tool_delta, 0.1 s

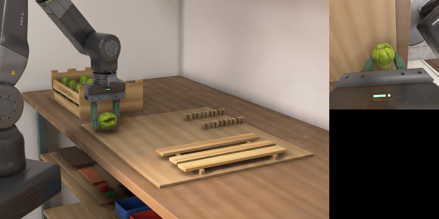R -167 469 1525, 0 100 0, -90 0 -43, 51. Camera 505, 0 27 96, 100 -1 0

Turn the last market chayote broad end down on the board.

R500501505500500500496
